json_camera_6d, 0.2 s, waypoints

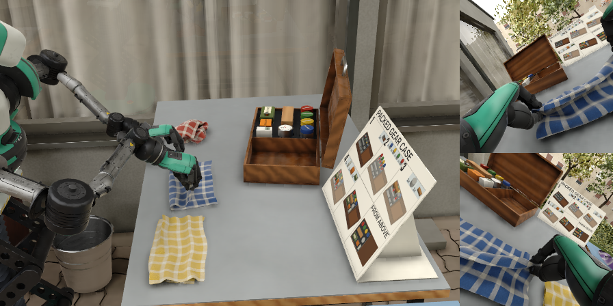R -110 90 1605, 22 80 56, 97 -22 -6, 0, tips 14 37 126, 23 48 125, 7 48 126, -10 43 56, -22 42 51. L -163 3 1818, 59 75 30, -81 57 15, 0, tips 14 -39 125, 25 -48 125, 6 -48 125, -10 -43 56, -22 -42 51. Base. Camera 1702, -3 -89 -46
{"right": {"position": [-0.110, 0.090, 1.605], "rotation": [-0.077, -0.561, 0.824, 0.973, -0.224, -0.062], "gripper": 0.000, "thumb": [0.014, 0.037, 0.126], "index": [0.023, 0.048, 0.125], "middle": [0.007, 0.048, 0.126], "ring": [-0.010, 0.043, 0.056], "little": [-0.022, 0.042, 0.051]}, "left": {"position": [-0.163, 0.003, 1.818], "rotation": [0.056, 0.328, -0.943, -0.806, 0.572, 0.151], "gripper": 0.000, "thumb": [0.014, -0.039, 0.125], "index": [0.025, -0.048, 0.125], "middle": [0.006, -0.048, 0.125], "ring": [-0.010, -0.043, 0.056], "little": [-0.022, -0.042, 0.051]}, "base": [0.000, 0.000, 0.000]}

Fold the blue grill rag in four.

{"right": {"position": [-0.098, 0.095, 1.608], "rotation": [-0.077, -0.556, 0.828, 0.970, -0.233, -0.065], "gripper": 0.000, "thumb": [0.017, 0.057, 0.119], "index": [0.021, 0.040, 0.122], "middle": [0.006, 0.040, 0.122], "ring": [-0.010, 0.043, 0.056], "little": [-0.021, 0.042, 0.051]}, "left": {"position": [-0.156, 0.004, 1.819], "rotation": [0.064, 0.331, -0.942, -0.765, 0.622, 0.167], "gripper": 0.001, "thumb": [0.017, -0.056, 0.119], "index": [0.022, -0.040, 0.122], "middle": [0.005, -0.042, 0.122], "ring": [-0.010, -0.044, 0.056], "little": [-0.021, -0.042, 0.051]}, "base": [0.000, 0.000, 0.000]}
